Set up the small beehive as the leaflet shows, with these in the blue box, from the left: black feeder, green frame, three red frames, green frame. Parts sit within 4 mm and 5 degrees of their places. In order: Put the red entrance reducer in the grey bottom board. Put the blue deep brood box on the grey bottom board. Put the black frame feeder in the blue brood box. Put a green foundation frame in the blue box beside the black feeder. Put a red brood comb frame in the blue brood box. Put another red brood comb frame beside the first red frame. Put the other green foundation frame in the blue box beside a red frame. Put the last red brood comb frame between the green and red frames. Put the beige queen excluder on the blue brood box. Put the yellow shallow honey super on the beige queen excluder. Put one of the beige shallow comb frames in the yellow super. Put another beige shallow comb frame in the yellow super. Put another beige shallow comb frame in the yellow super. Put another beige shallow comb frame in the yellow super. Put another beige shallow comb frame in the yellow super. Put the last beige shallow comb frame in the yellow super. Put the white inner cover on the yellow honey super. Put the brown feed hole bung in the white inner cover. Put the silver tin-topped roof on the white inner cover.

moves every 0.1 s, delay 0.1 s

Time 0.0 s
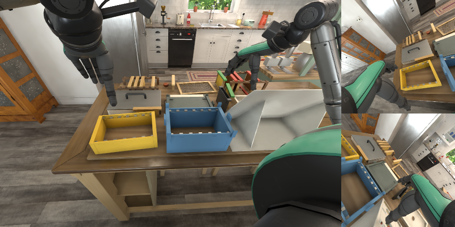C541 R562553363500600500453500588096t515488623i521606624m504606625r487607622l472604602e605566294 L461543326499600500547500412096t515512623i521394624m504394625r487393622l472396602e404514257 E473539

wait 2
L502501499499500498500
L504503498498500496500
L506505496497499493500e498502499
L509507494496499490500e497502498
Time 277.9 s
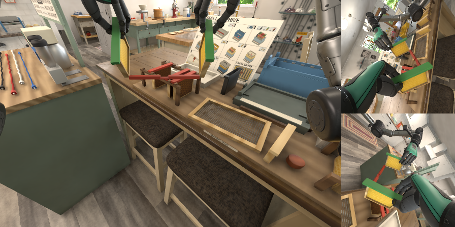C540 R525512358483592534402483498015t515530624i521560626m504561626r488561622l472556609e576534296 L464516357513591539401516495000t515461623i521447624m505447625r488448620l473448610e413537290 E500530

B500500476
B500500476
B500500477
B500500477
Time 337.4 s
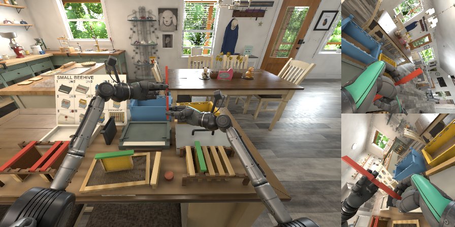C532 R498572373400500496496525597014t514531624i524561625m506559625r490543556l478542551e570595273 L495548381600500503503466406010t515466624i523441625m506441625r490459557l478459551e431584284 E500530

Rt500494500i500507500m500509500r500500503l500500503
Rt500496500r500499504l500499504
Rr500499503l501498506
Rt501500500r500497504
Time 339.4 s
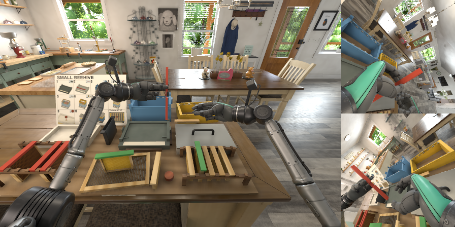C532 R530566365403524493499521598028t515526624i524568626m506568625r490540566l479539560e591589269 L494549381600505502503467406010t515466624i523441625m506441625r490458556l478458551e430583284 E500530

R534482478502498481500 L494514499503503514500
R534482478502497481500 L494514499502503515500
R534481478503497481500 L494515499502502515500
R534481478503497482500 L494515499503503514500
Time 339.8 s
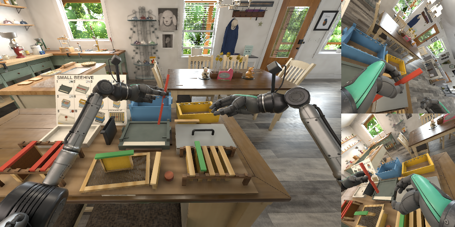C532 R545559355414551493502517599028t515526624i524568626m506568625r490540566l479539560e604580266 L491556381597526499506471405010t515466624i523441625m506441625r490458556l478458551e426580286 E500530

R534482478502497482500 L494515498503503515500
R534482477502497481500 L494514498502503515500
R533482477502497481500 L495514499502503515500
R533482478502497481500 L495515499503503515500t500490497r500499500
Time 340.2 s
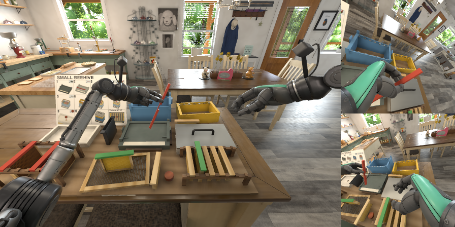C532 R561553345432573493503513599028t515526624i524568626m506568625r490540566l479539560e614569262 L488564380588547495508476403010t515466624i523441625m506441625r490458556l478458551e423577287 E500530

R533482478503497481500 L495515499503502515500
R533483478502497482500 L495515498502502515500
R533483477502497482500 L495515498502503514500
R533483477502498481500 L495515498503503514500
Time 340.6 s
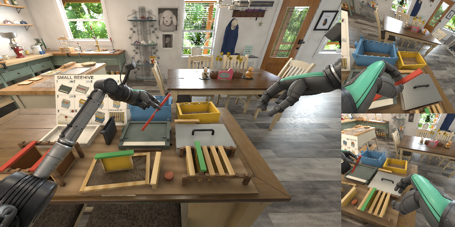C532 R576546336455589494502508600028t515526624i524568626m506568625r490540566l479539560e621559257 L485572379576565494509481402010t515466624i523441625m506441625r490457556l478458551e421575287 E500530

R533484478502498481500 L495515499503503515500
R532484478502497481500 L495515499502503515500
R532484477502497482500e511478477 L495515498502502515500
R530485479502498483500e510477475 L496515498503502515500
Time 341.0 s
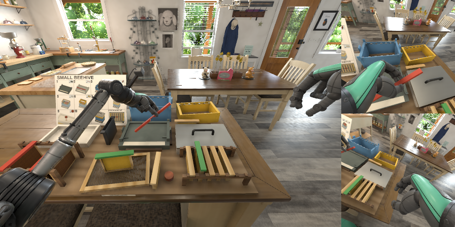C532 R591539326482598497500503600028t515526624i524568626m506568625r490540566l479539560e626550248 L482579379559580494508487401010t515466624i523441625m506441625r490457556l478458551e420573288 E500530

R526487482502498485500 L497515498503503515500
R519491486501499489500 L496516498502503515500
R513494491501499492500 L495516499502503514500
R507497496 L496517499503503514500
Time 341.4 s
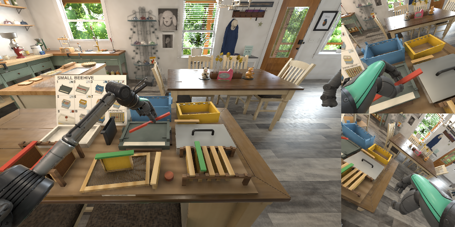C532 R601535320499600500499500600028t515526624i524568626m506568625r490540566l479539560e627548244 L480587378540592495506492401010t515466624i523441625m506441625r490457556l478458551e419572289 E500530

L496517498503503515500
L496516498502502515500
L496515498502502515500
L496516498503503515500
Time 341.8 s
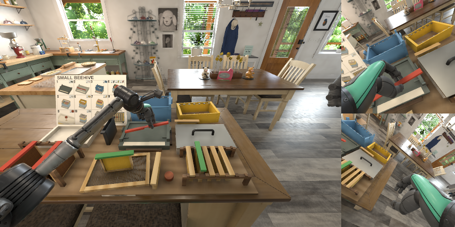C532 R602535320500600499499501600028t515526624i524568626m506568625r490540566l479539560e627548244 L477594378518598497504497400010t515466624i523441625m506441625r490457556l478458551e420572289 E500530

L496517498503503514500
L497517498502502512500
L498516499501502509500
L499516499501501505500
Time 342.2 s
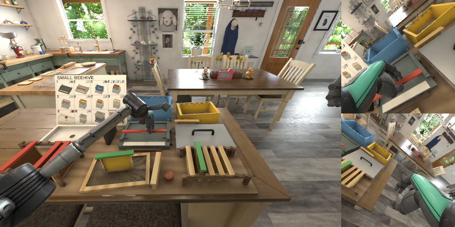C532 R602535320500600499499501600028t515526624i524568626m506568625r490540566l479539560e627548244 L475602377500600500500500400010t515466624i523441625m506441625r490457556l478458551e420572289 E500530

L500515499
L500509500
hold
hold
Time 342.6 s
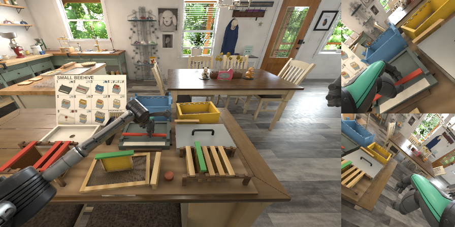C532 R602535320500600499499501600028t515526624i524568626m506568625r490540566l479539560e627548244 L475606377499600501500501400010t515466624i523441625m506441625r490457556l478458551e421574288 E500530

hold
L500503500499499500500
L499507501499497500500
L499508501499497499500
L500506500
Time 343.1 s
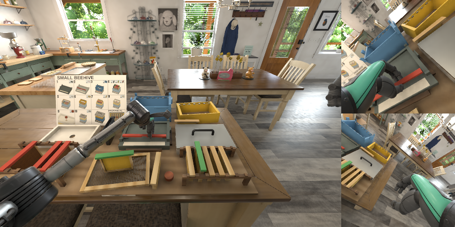C532 R602535320500600499499501600028t515526624i524568626m506568625r490540566l479539560e627548244 L475608377499600499503499400010t515466624i523441625m506441625r490457556l478458551e422574288 E500530

L500503500
L500501500
hold
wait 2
L500501500e498498501
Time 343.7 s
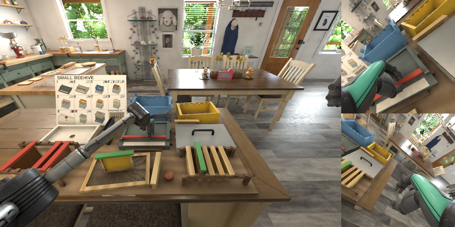C532 R602535320500600499499501600028t515526624i524568626m506568625r490540566l479539560e627548244 L475609377500600499504499400010t515466624i523441625m506441625r490457556l478458551e422575288 E500530

L500503500500499501500
L500505500
L501505500
L500506499
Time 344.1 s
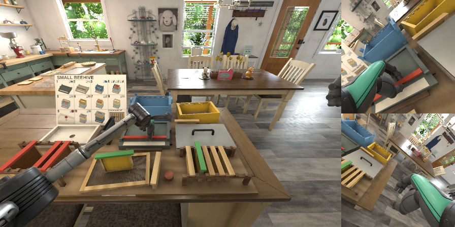C532 R602535320500600499499501600028t515526624i524568626m506568625r490540566l479539560e627548244 L475611377499600499504499400010t515466624i523441625m506441625r490457556l478458551e422575288 E500530

L500505499
L500504500
hold
L500500500
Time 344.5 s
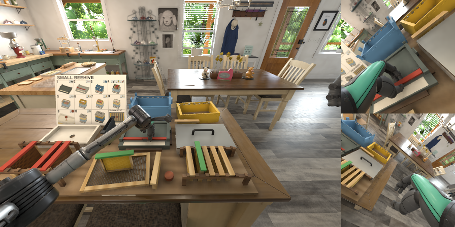C532 R602535320500600500499500600028t515526624i524568626m506568625r490540566l479539560e627548244 L475612378499600500504500400009t515466624i523442625m506441625r490457556l478458551e422575288 E500530

hold
hold
Lt502490497i499506498
hold
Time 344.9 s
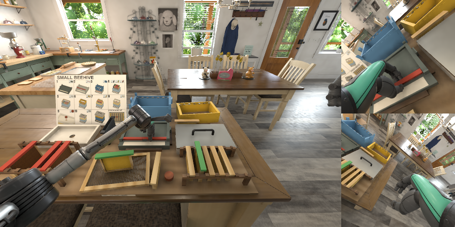C532 R602535320500600499499501600028t515526624i524568626m506568625r490540566l479539560e627548244 L475612377499600499504499400010t515466624i523442625m506441625r490457556l478458551e422575288 E500530

hold
Lt501493498i500504499m500504499
Lt500497500i500501500m500501500
Lt500501500i500499500m500499500
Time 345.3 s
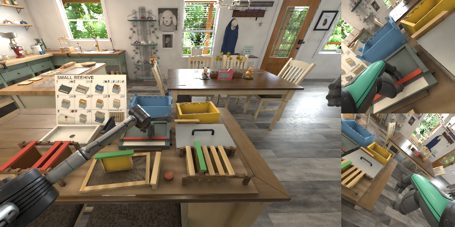C532 R602535320500600499499501600028t515526624i524568626m506568625r490540566l479539560e627548244 L475612377499600499504499400010t515467624i523442625m506441625r490457556l478458551e422575288 E500530

Lt500501500i500498500m500498500
Lt500502500i500498500m500498500
Lt500502500i500497500m500497500
Lt500505500i500494500m500496500r500501501l500501501
Lt500506500i500493500m500496500r500500503l501503503
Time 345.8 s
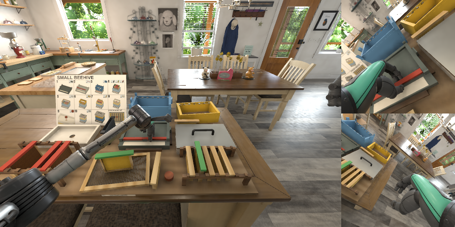C532 R602535320500600499499501600028t515526624i524568626m506568625r490540566l479539560e627548244 L475612377499600499504499400015t515468624i523439625m506438625r490457556l478458551e422575288 E500530

Lt500506500i500493500r500501504l500501504
Lt500505500i500495500r500501503l501503504
Lt500502500r500503504l501501505
Lt500499500m500499500r500502504l501501504
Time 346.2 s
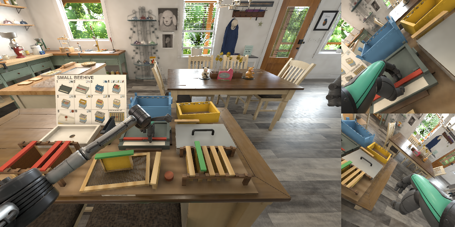C532 R602535320500600499499501600028t515526624i524568626m506568625r490540566l479539560e627548244 L475612377499600499504499400026t515475624i523432625m506435625r490459560l478461555e422575288 E500530

Lr500501505l500500504
L500499500t501496499m500501499
Lt501490498i500503500m500504499r500499500l500499499
Lt502485496i500507499m500507498r500500497l501499497
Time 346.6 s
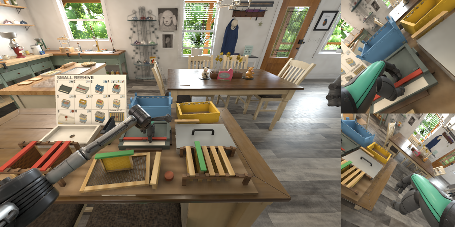C532 R602535320500600499499501600028t515526624i524568626m506568625r490540566l479539560e627548244 L475612377499600499504499400024t515472624i523431625m506435625r490460565l478461559e422575288 E500530

L500497500t501485496i499508498m500507498r500500497
L500488500t499507502i500500501m500496501r500500502l500500501
L500480500t499511503m500495501r500500502
L500479500t499513503m500494502r500500502
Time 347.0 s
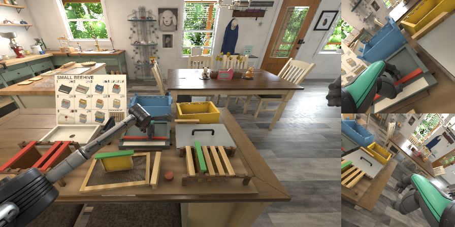C532 R602535320500600499499501600028t515526624i524568626m506568625r490540566l479539560e627548244 L475609377499600499504499400015t515466623i523436625m506437624r490460564l479461558e422574289 E500530

L499484500t500505501m500498501r500500501l501500501
L500491500t500501500r500500501
L500497500t500498500
hold
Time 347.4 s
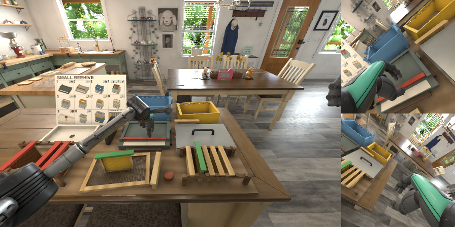C532 R602535320500600499499501600028t515526624i524568626m506568625r490540566l479539560e627548244 L475603378499600499504499400026t515474625i523434626m506433626r490460566l479461559e422572289 E500530

Lt500499500
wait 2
Lt500501500i500498500
Lt500509501i500488502m500494501r500501505l500501501
Lt500523502i499477502m500481502r499498527l501503515
Lt500533499i498467499m499468501r497472551l499491538
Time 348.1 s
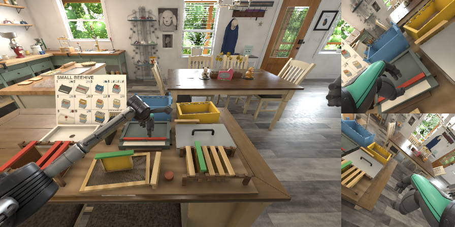C532 R602535320500600499499501600028t515526624i524568626m506568625r490540566l479539560e627548244 L475603377499600499504499400042t515482626i523422628m506427627r490462573l479462562e422572289 E500530

Lt500531497i498472496m498473500r497440550l493459547
Lm498478497r499441530l490437530
Lm499489498r500464507l492445507
Lr500483498l499473495
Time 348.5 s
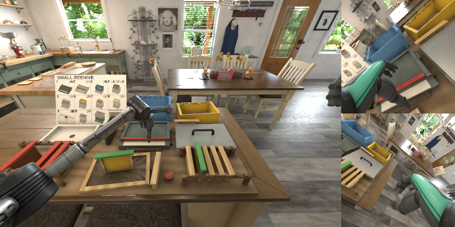C532 R602535320500600499499501600028t515526624i524568626m506568625r490540566l479539560e627548244 L475603377499600499504499400096t515512623i521395624m504396626r488402624l471407608e422572289 E500530

Lr500491498l501489494
hold
Ll500496498
Ll501500500
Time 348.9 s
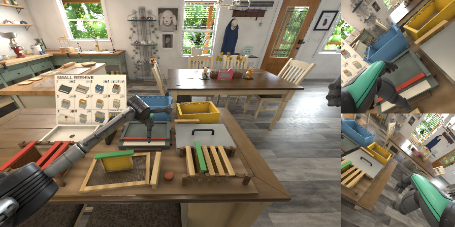C532 R602535320500600499499501600028t515526624i524568626m506568625r490540566l479539560e627548244 L475603377499600499504499400096t515512623i521394624m504394626r488394622l471395602e422572289 E500530

Ll501501501
Ll501500500
L500499500t500498501i500504502m500501500r500502500l499500500
L500491500t500493502i500512502m500507500r500507500l500504502
L500480499t500488501i500516501m500511499r500512500l500509505
L500469499t500487501m500511500r500512500l500511505
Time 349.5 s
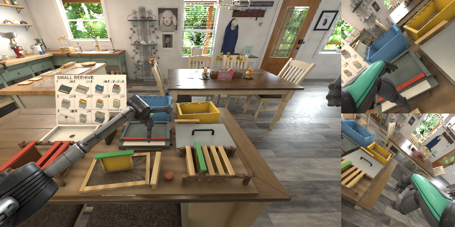C532 R602535320500600499499501600028t515526624i524568626m506568625r490540566l479539560e627548244 L475601377499600499504499400094t515509624i521402626m504398626r488398622l472400605e422571290 E500530

L500463500t500490500i500509499m500512500r500512500l500511504
L500469500i500510500m500513500r500512500l500511502
L500479500i500513500m500512500r500512500l500511501
L500489500t500498498i500506500m500512500r500512500l500509500
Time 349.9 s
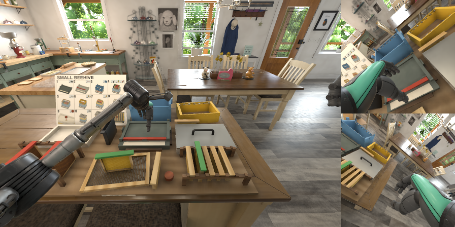C532 R602535320500600499499501600028t515526624i524568626m506568625r490540566l479539560e627548244 L475587377499600499505499400065t515496626i521417625m504414625r488414622l472415610e422566293 E500530

Lt500493499i500505500m500505500r500505500l500504500
Lt500489500i500503500m500505500r500505500l500503500
Lt500488500i500503500m500503500
Lt501493500i500505500m500504500
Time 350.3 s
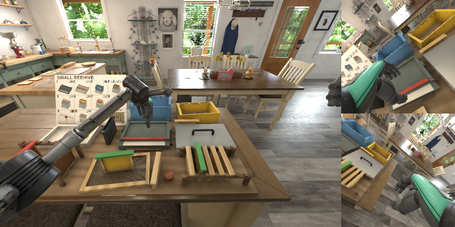C532 R602535320500600499499501600028t515526624i524568626m506568625r490540566l479539560e627548244 L475586377499600499505499400050t515488624i521424625m504422625r488423622l472421609e423566293 E500530

Lt500499500i500501500m500501500
Lt500499500
Lt500498500i500498500 B499501496
B496505488
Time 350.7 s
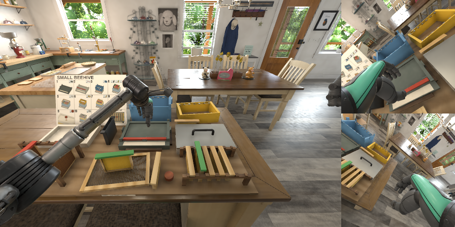C532 R602535320500600499499501600028t515526624i524568626m506568625r490540566l479539560e627548243 L475586377499600499505499400044t515484624i521426625m504424625r488424622l472422609e423566293 E500530

Lm500501500 B493509477
L498498498 B489512467
B486515457
B484519449
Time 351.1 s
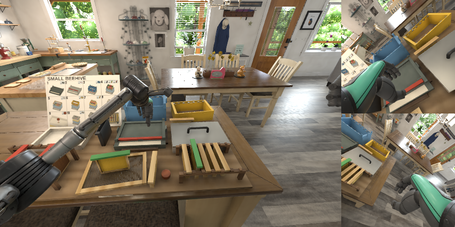C532 R602535320500600499499501600028t515526624i524568626m506568625r490540566l479539560e627548240 L475586377499600499505499400042t515482624i521425625m504425625r488424622l472422609e423566293 E500530

B482523441
B480525434
B479527428
B478529424
